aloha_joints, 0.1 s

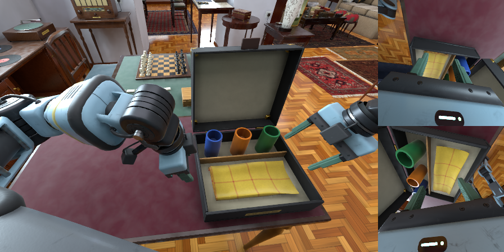R joints 93 48 -55 107 91 -91 102, 498 -196 984, 5 37 -93, -73 -62 -29, 80. L joints 99 37 -72 131 -106 90 20, 396 82 955, 19 -24 -95, 93 35 9, 60. Torso joints 418. Base. Head 15 46. Camera 186 21 1326, 67 18 -72, 26 -97 0
[1.733, 0.649, -1.261, 2.288, -1.846, 1.579, 0.347, 0.54, 1.620, 0.845, -0.966, 1.869, 1.591, -1.594, 1.776, 0.73, 0.418, 0.000, 0.000, 0.000, 0.260, 0.802]

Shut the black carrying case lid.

[1.735, 0.798, -1.192, 2.282, -1.728, 1.561, 0.210, 0.54, 1.715, 0.766, -0.998, 1.824, 1.550, -1.639, 1.684, 0.73, 0.418, 0.000, 0.000, 0.000, 0.259, 0.802]
